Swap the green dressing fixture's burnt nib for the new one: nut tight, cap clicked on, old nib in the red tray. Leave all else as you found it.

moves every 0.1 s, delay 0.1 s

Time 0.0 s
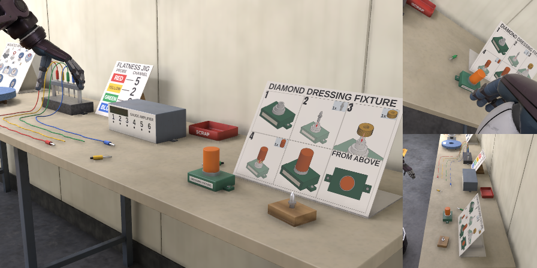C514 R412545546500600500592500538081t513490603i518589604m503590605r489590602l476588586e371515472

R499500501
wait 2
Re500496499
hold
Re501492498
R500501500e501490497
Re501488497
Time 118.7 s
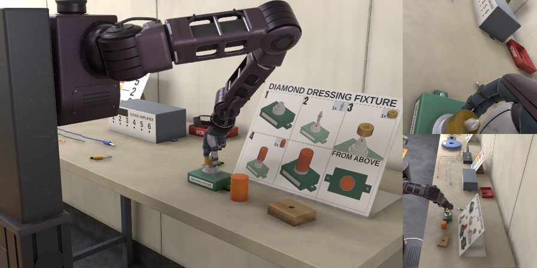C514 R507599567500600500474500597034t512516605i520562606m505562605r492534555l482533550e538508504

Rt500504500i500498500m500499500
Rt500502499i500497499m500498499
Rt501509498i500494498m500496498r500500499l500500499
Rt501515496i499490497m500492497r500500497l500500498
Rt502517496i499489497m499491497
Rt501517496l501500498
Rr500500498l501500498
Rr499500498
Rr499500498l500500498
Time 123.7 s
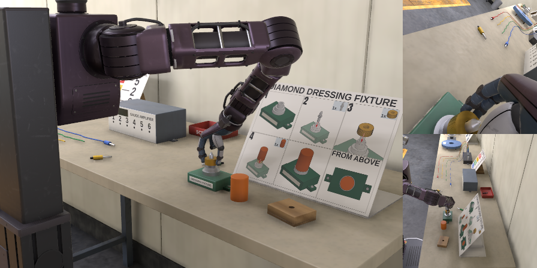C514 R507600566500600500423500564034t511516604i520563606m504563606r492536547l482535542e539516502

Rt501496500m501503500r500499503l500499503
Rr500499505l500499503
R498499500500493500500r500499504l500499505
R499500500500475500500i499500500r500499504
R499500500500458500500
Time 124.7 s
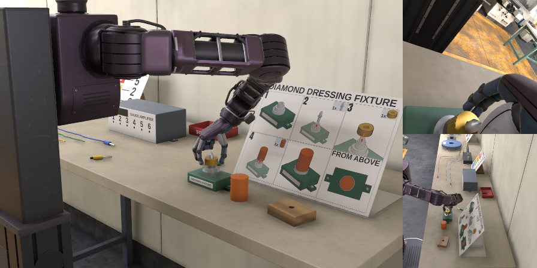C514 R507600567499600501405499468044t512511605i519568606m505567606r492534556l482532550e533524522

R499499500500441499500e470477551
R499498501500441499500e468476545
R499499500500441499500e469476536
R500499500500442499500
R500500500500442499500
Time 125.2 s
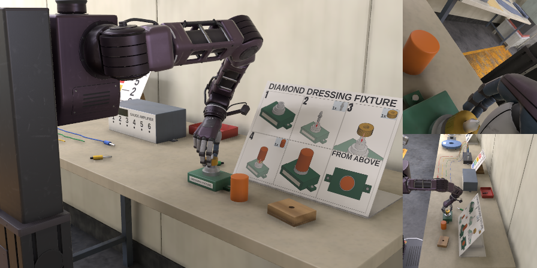C514 R507600567499600501480500402044t512511605i519568606m505567606r492534556l483532550e518513542

R500499500500442499500e481482515
R499499500500441499500
R499499500500441499500
R498499500500442499500e495486501
R499499500500443500500
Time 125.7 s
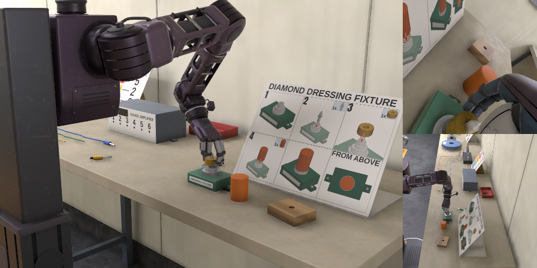C514 R507600567499600500574500433044t512511605i519568606m505567606r492534556l483532550e512505547

R500500499500442500500e507490491
R499500499500443500500e518497483
R499500500501443500500e534508469
R499500501501443500500e541515458
R500500500501443501500e538513452
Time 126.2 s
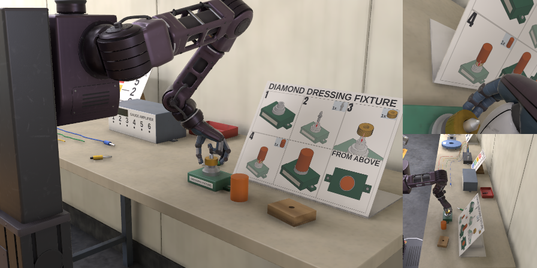C514 R507600567500600499595501531044t512511605i519568606m505567606r492534556l483532550e523505535

R500500500501443501500e537512443
R499499500501442500500e536514434
R500500500501442500500e528516435
R501500500501443500500e518509447
R501500500501447501500e509500466
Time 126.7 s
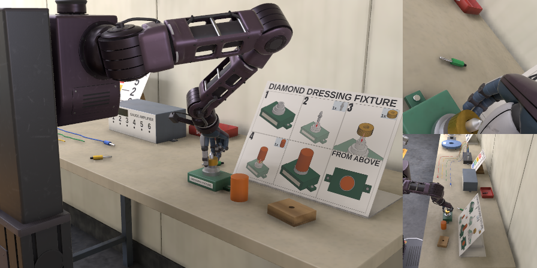C514 R506600566500600499523501597044t512511605i519568606m505567606r492534556l483532550e537511507

R501499501501457501500e502492487
R501498502501477501500
R501499502500493500500
hold
hold
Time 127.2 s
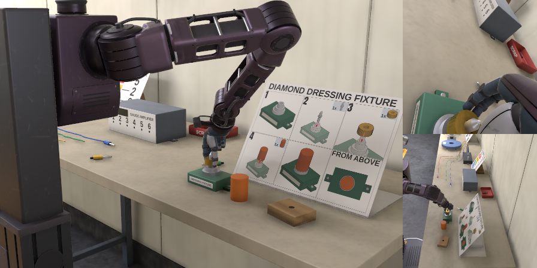C514 R507600567500600500474500596044t512511605i519568606m505567606r492534556l483532550e538508505

R499499500t500504500i500497500m500496500
Rt500505500i500490500m500495500
Rt500505500i500495500m500495500
Rt500505500i500494500m500494500
Rt500504500i500499499
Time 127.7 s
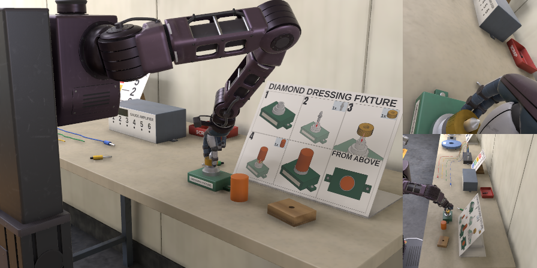C514 R507600567500600500474500597033t512516605i520562606m505562606r492534556l483532550e538508505

Rt500504500m500499500
Rt500504499i500495499m500497499r500500499
Rt501511498i499491499m500493498r500500498l500500498
Rt501517496i499488498m500489497r500500497
hold
Rt501518495i499488497m500490496r500500498l501500498
Rr500500498
R499500500500501500500r500500498l501500498
R498500500500515500500r500500498l500500498e506520484
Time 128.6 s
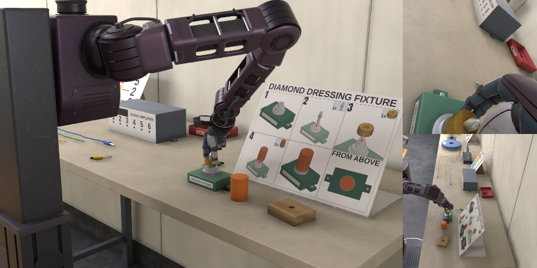C514 R507600567500600500474500597028t513519604i521560605m505560605r492534552l483533547e538508505

R497500500500534500500e509545472
R498500499500548500500t503519495i498491498r500500498l500500498e505564473
R500500499500554500500
R500500499500551499500t506518495r500500498l500501499
R499500500500543499500
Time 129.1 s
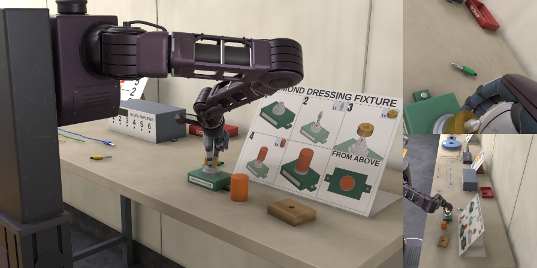C514 R507600567499600499542501591029t512519604i521560605m506560605r492534549l483533544e539531499

R497500500500535500500e492492540
R496501501500536500500i498489498m499491498r499501499l500501499e485456566
R498500501500543499500
R499499500499551498500e458442579
R500499500499556499500e457464560
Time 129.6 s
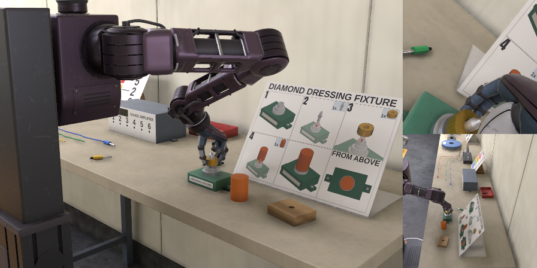C514 R507600567499600500591501541028t513519604i520560606m505560605r491534548l482534543e528514530

R500499500500558499500t503517496i498488497r500501499l500501500e464481542
R500499500500559499500e474493528
R500499500500559500500e482499519
R499500500500558500500e488501512
R499500500500558500500t501519495i499490497r500501500e492503508
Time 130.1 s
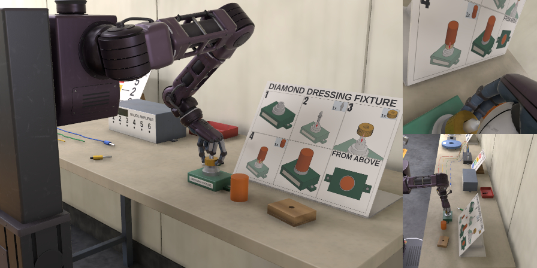C514 R507600567499600500582501443029t513518604i520559606m504558605r491535547l482535543e516509544

R499499500500559500500e498506503
R499499500500558500500e504508498
R499500500500557500500
R499500500500558500500e514511488
R499499500500559500500
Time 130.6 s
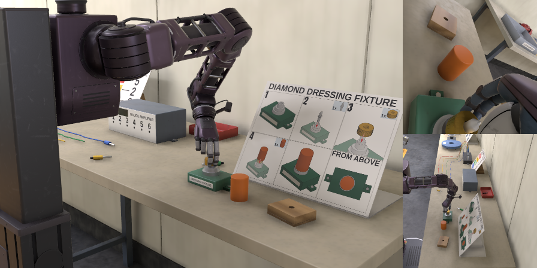C514 R507600567500600500493500400028t512518604i520559605m504559605r492536547l482535543e519514542

R499499499500558500500
R499500499500558500500
R499500499500557500500
R499500499500558500500e530511451
R499500499501559500500t505519495i498490498m501492497e530514444
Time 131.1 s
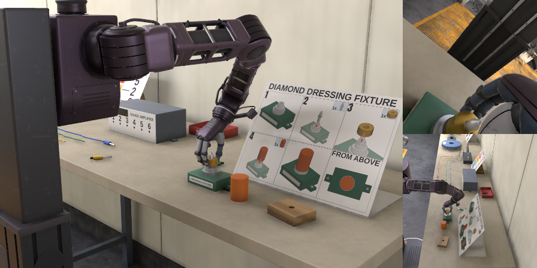C514 R507600567500600499411500455028t511518604i520559605m504559605r492536547l482535543e531517526

R499500499501559500500e524509446
R499500499501557500500
R499500499500554500500e512496459
R499500499500546500500e508494467
R498499499501528500500
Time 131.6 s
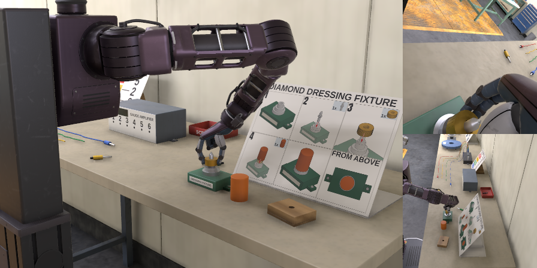C514 R507600567500600499414501551029t512519604i520560606m505560605r492536547l482535543e539517504

hold
hold
Rt503517496
Rt502508499i499495499m500496499
Rt500499500i500501500m500501500
Rt500498500i500503500m500502500
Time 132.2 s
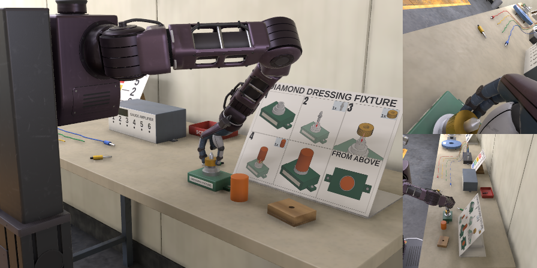C514 R507600567500600500424500564030t512518604i520561606m505560606r492536547l482535543e539516503

Rt500496500i500504500m500504500
Rt500493500i500507500m500507500r500500501l500499502
Rt500495500i500505500r500497503l500498503
R499500500m500503500r500498505l500498505
Rr500499503l500500503
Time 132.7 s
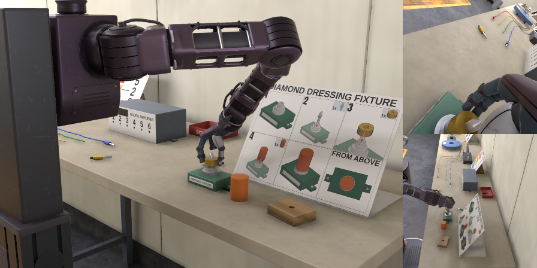C514 R507600567500600500423500564044t512512604i520568606m505568606r492534550l482533546e539516503

R499500500500488500500r500500502l500500503
R499500500500470500500r500500502
R499500500500454500500
R499499501500446500500r500500502l501500501
R498499501500443500500r500500502
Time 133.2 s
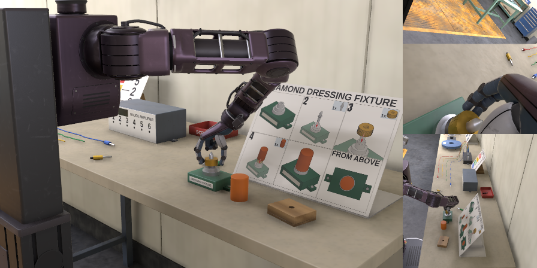C514 R507600566500600500401500513044t512511604i520568606m505568606r492534553l482533549e537523510

R498500501500442500500
R498500500500441500500l500500501e478492549
R498499500500442499500r500500501e474480552
R499498501500442499500e470476548
R499499501500442499500e468475542
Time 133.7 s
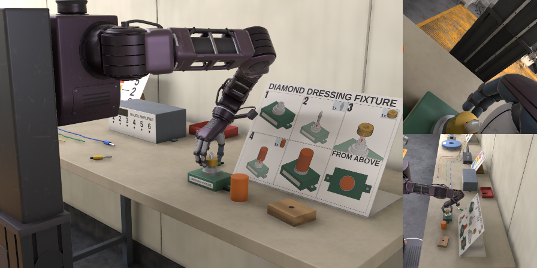C514 R507600567499600501438500421044t512511604i520568606m505568606r492534555l482533550e526519533

R500500500500442499500e469478536
R500499499500441498500
R500498499500442499500
R499499500500442499500
R499500500500442499500e484482511
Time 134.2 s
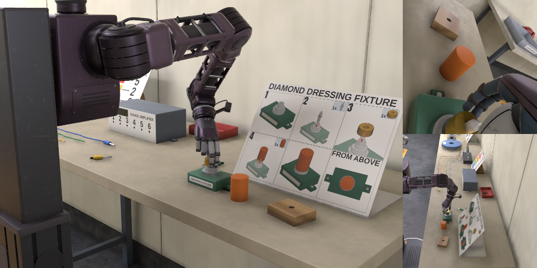C514 R507600567499600500537500407044t512511604i520568606m505568606r492534556l482533550e515510545

R499500500500443499500
R499499500500442499500e494484501
R499499500500443500500
R499499500500442500500e510492489
R499500500500443500500e524501479
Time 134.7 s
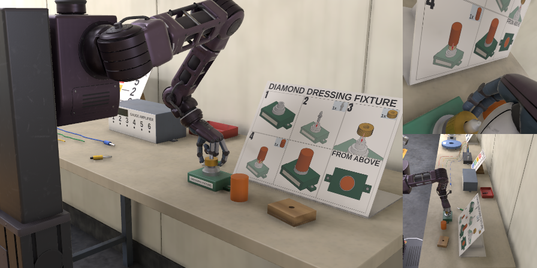C514 R507600567500600499599500485044t512511604i520568606m505568606r492534556l482533550e513502545

R499500500500443500500e538511465
R499500500501442500500e541513456
R499500500501442501500e539512449
R499500500501443501500e537513441
R500500500501443501500e534516433
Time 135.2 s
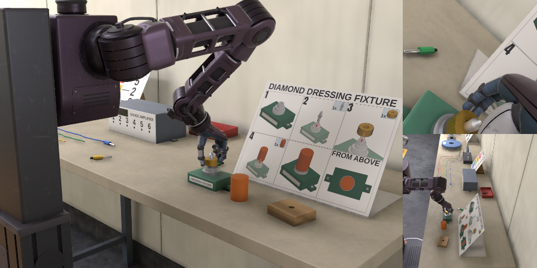C514 R506600567499600499564501577044t512511604i520568606m505568606r492534556l482533550e531508523

R501500499501443500500e526514436
R501500499501445500500e515508452
R501500500501448500500e506497474
R501499502501463501500e501493491
R501498502501483501500
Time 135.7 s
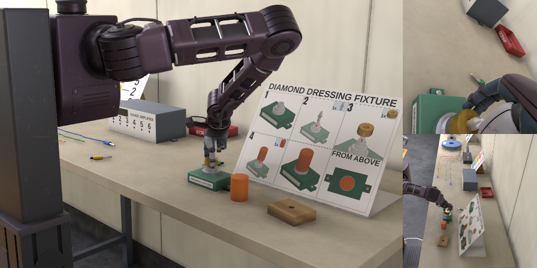C514 R507600566501600500479500598044t512511604i520568606m505568606r492534556l482533550e538509504

hold
R500500500500500500500
hold
Rt500505500i500494499m500494499
hold
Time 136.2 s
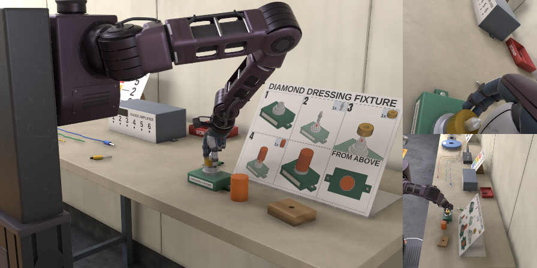C514 R507600566500600500475500597042t512512604i520567606m505567605r492534556l482533550e538509504

Ri500495500m500495500
Rt500504500i500496500m500495500
Rt500504500i500501500
Rt500504500m500500499
Rt500501500i500499500m500499500
Rt501511498i499493499m500494498r500500499l500500499
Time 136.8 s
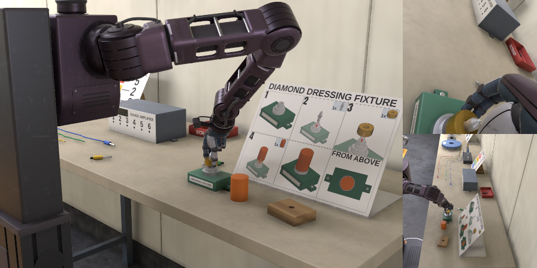C514 R507600566500600500475500597032t512518604i520563605m505562605r492534556l482533550e538509504

Rt502520495i499488498m500488497r500500497l500500498
Rt503525492i498486497m499486495l501500498
Rl501500498
Rt503526491i498486496m499486495r500500498l501501498
Rr500500498
Rr500500498l500500498
R499499500500504500500r500500498l500500498
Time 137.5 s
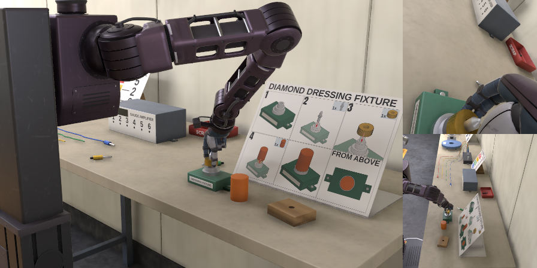C514 R507600567500600500475500597028t512520604i520561605m504560605r492534551l482534546e538509504

R498500501500518500500t502525492i499486497r500500498e506525482
R498500501500533500500t502523492m500487496r500500498l500500498e508546473
R499500499500542500500t503523493i499490498m501490497r500501498e503558476
R499500499499547500500t504520494i499491498m501491497l500501498
R499500499499550500500t504516496i499492499m500492498e494530519
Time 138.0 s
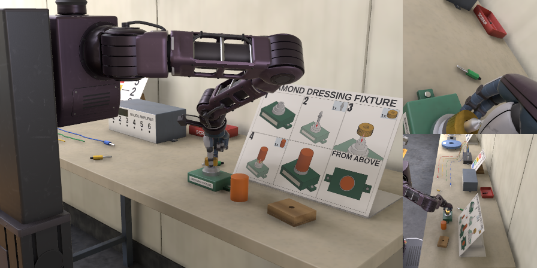C514 R507600567500600499531501595028t511519604i521560605m505560605r492534548l482534544e539528497

R498500500500550500500t502513497i498493499m500493498r500501499e491509540
R496501501500548500500t502512497e485473566
R497501501500546499500
R499500500499547498500t504514497i499491498m500491497r499501499e463446578
R500499500499549498500t505521494i499488497m499488496r499501500e460460563
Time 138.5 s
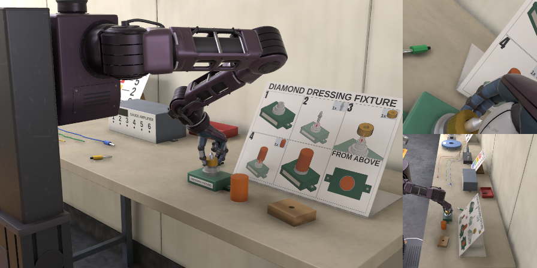C514 R507600567499600500591501540029t511519604i520561606m506560605r492535547l482535543e530516527

R500499500499550499500t505525492i499486496m499486495e461469549
R500499500500550499500t504527491i498486496m499486495e464478538
R499499500500551499500t504527491e474490526
R499499500500550499500m500488496e482497517
R499499500500550500500t504526492i499487497e488500511
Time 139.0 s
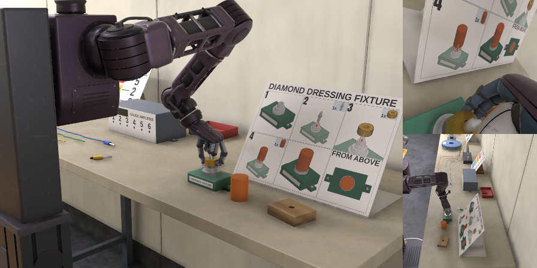C514 R507600567500600500589500454028t512519604i520559605m505558605r491536547l482535543e515507545

R499499500500549500500t504524493i499488497m500489497r500500499
R500499500500550500500t504522494i499489498m500490497e499509503
R500499500500550500500t503518495i498491498m500491497
R500499500500549500500t503516497i498493499m500493498e506510497
R500500500500549500500t503512497i499494498m500494498
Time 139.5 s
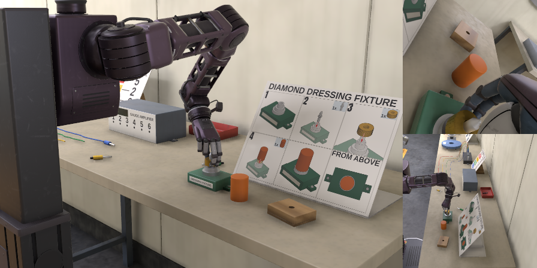C514 R507600567499600500522500402028t511518604i520560606m505559606r491536547l482535543e515511545

R499499500500546500500t504511498i499495499m500495499
R499499499500541500500t506510498i499496499
R500500499500536500500t508513498i499494499m500493498
R501500499500532499500t509517496i498492498m500493497
R502500499500527499500t510516496
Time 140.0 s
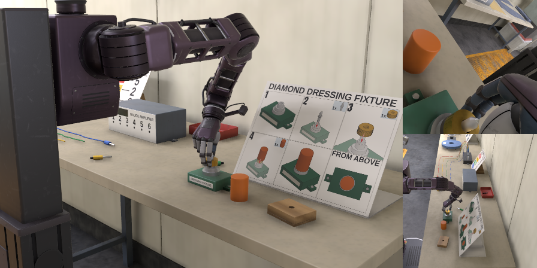C514 R506600567500600500453500412028t510518604i520560605m506558606r491536547l482535543e522515539

R501500499500522500500t507516497
R500500499500513500500t509519495i499492498m499491497
Rt509522494i499490498m499489497
Rt510523494
Rt511522494
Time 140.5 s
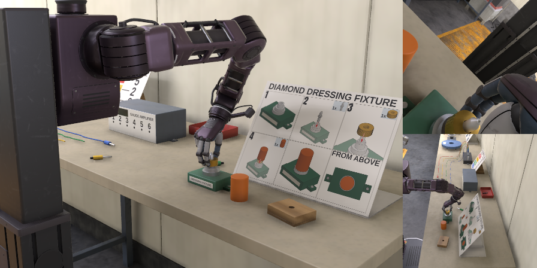C514 R506600567499600500436499423028t509519604i521559605m505559606r491536547l482535543e524516536

Rt511520495m500491497
Rt506511498i499495499m500495498
Rt500501500i500499500m500499500
Rt499498500i500502500m500502500
Rt500496500i500504500m500504500
Rt502492500i500509500m500510500r500500501l500500501
Rt504483500i499516500m500518499r500499503l500499503
Rt503487500i499513500m500514500r500498506
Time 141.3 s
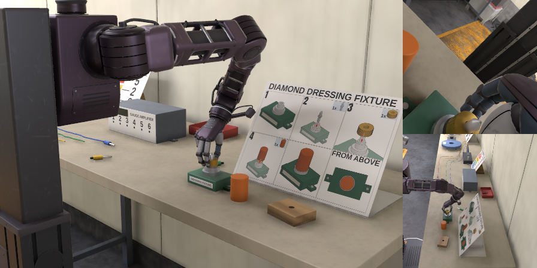C514 R507600567500600500436499423041t509512604i521566606m505566606r491536547l482535543e524516536

Rt502492500r500500504l501498504
Rt501499500m500501500r500500502l500500503
Rr500500502
Rt501501500l500500501
Rl500500501
R499497500500497500500r500500502
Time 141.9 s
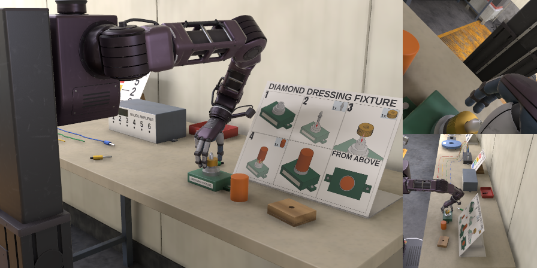C514 R507600567500600500436500423062t512502605i520576606m505577605r491534553l481534548e524516536

R499493500500489500500l501500501
R498488500500478500500
R498482500500467500500e486481514
R498477500500459500500l500499501e480469516
R499475499500454499500r500499501e478464514
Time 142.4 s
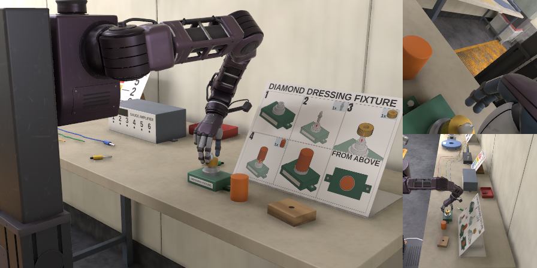C514 R507595567499600500467500406061t513502605i520576606m505577605r491534555l482534549e519508541

R504479491500453499500e485466505
R514488476500456500500e498471491
R523496462500460500500
R528500454500463499500
R528503452499465499500e521488467
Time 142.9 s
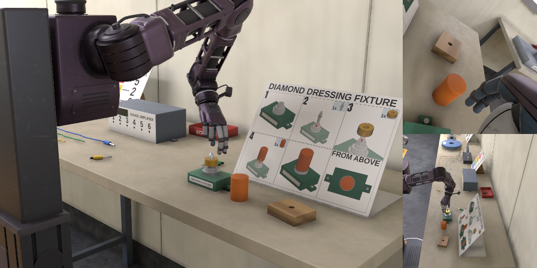C514 R514588556500600501543501410061t513502605i520576606m505577605r492533556l482533550e519493535

R526506454499468500500e531501457
R520510465500475500500e532514458
R510515480500486500500e521520476
R503515493e510518493
R499508500
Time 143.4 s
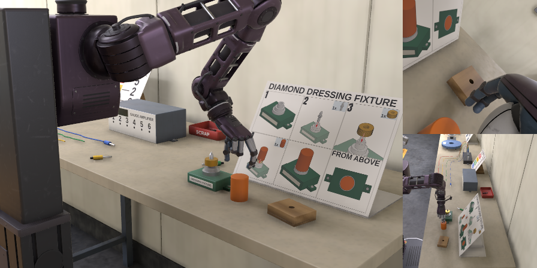C514 R524593538499600500577501436061t513502605i520576606m505577605r492533556l482533550e530499520

hold
R499500500500500499500
hold
hold
R500505502t500503500i500497500m500496500
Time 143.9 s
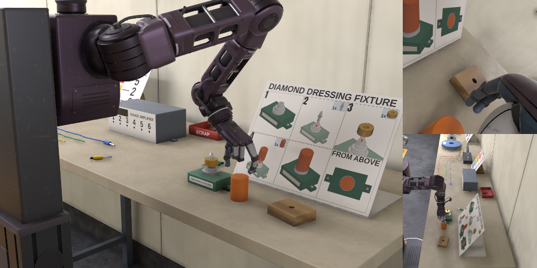C514 R524595538500600500577500436061t513502605i520576606m505577605r492533556l482533550e530499521

R500512503t500506500i500498500m500497500r500500499
R500519502t500503500i500497500m500497500
R499523501t500509500i500496500m500496499l501500499e504522503
R499520500t500499500i500499500m500499500l501500500
R499515500
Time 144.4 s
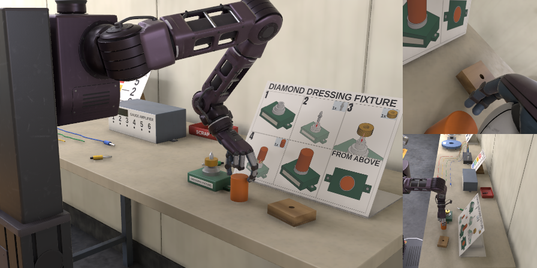C514 R524603539500600500577500436050t513509605i520572606m505572605r492533555l482533550e531508523

hold
R498502500m500501500
hold
R499500500
hold
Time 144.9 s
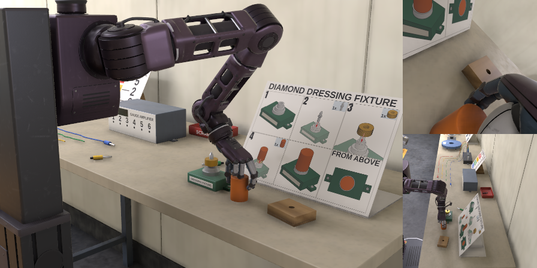C514 R524606539500600500577500436055t513506605i520573606m505573605r492533555l482533550e531510524

Rt500512500i500489500m500488500
hold
Ri500490500m500493500
Rt500505499i500501499m500499499
Rt501516497i499497499m500494498r500501498l500500498
Rt502526494i499491498m500488496r500500497
